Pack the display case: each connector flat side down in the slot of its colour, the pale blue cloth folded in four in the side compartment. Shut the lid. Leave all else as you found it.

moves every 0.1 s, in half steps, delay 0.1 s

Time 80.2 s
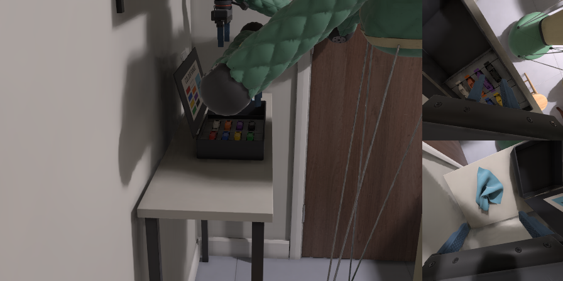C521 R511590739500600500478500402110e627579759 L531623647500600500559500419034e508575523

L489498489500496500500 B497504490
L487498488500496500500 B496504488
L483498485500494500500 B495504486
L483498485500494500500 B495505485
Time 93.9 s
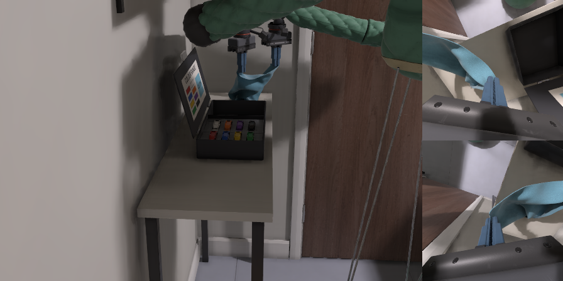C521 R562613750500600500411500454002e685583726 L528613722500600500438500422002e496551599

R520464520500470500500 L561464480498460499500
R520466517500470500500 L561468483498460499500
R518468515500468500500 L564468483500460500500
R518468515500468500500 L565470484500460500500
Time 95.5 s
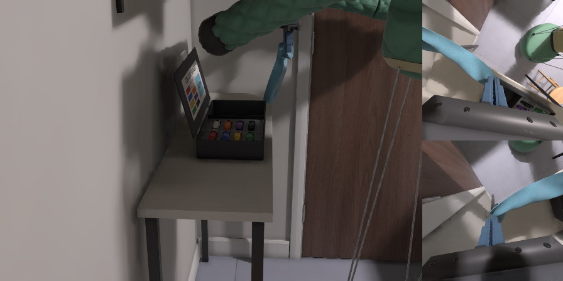C521 R573594760500600500459500409002e696562739 L568594715500600500520500402002e505558606

hold
L501496498
hold
hold
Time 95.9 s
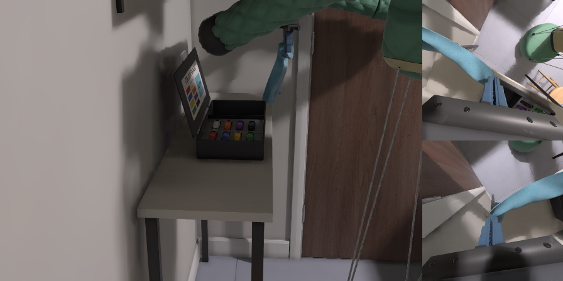C521 R573594760500600500458500409002e696562739 L568594715500600500520500402002e506558607

hold
hold
hold
hold
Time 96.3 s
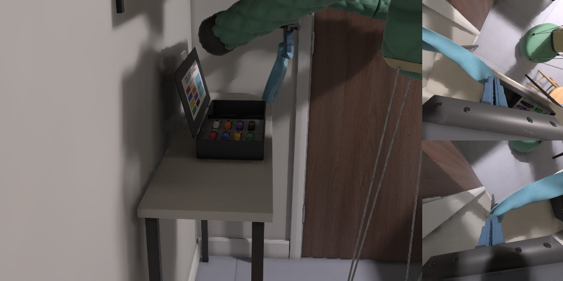C521 R573594760500600500458500409002e696562739 L568594715500600500520500402002e506558607

hold
hold
hold
hold
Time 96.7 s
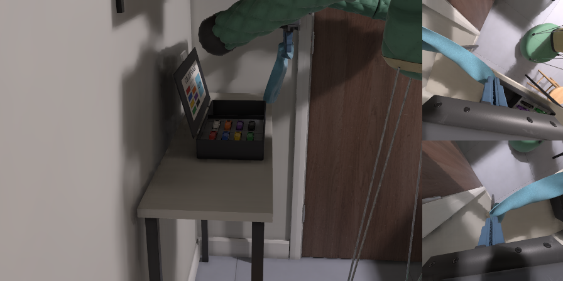C521 R573594760500600500458500409002e696562739 L568594715500600500520500402002e506558607

hold
hold
hold
hold
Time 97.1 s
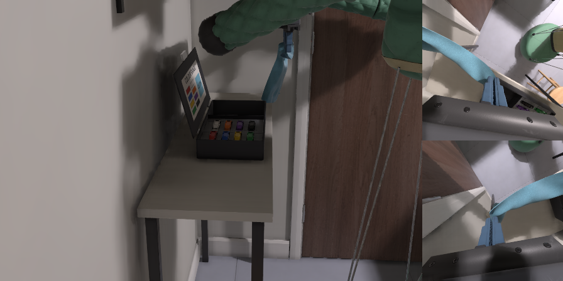C521 R573594760500600500458500409002e696562739 L568594715500600500520500402002e506558607

hold
hold
hold
hold
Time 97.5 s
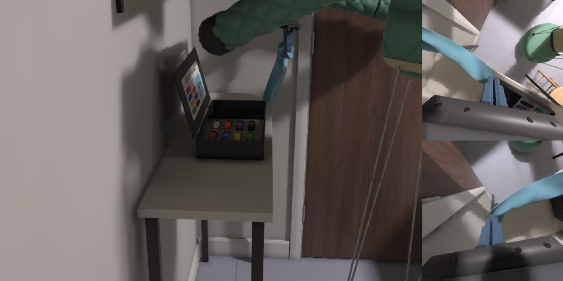C521 R573594760500600500458500409002e696562739 L568594715500600500520500402002e506558607

hold
hold
hold
hold
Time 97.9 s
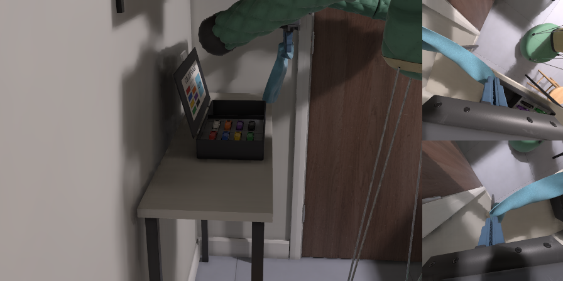C521 R573594760500600500458500409002e696562739 L568594715500600500520500402002e506558607

hold
hold
hold
hold
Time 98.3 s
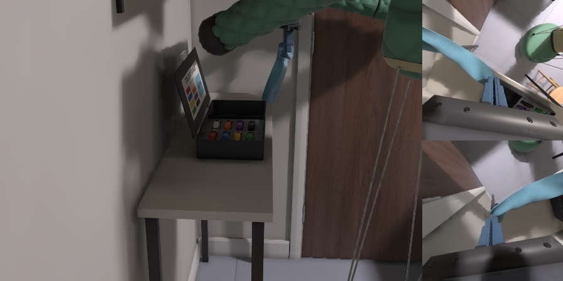C521 R573594760500600500458500409002e696562739 L568594715500600500520500402002e506558607

hold
hold
hold
hold
hold
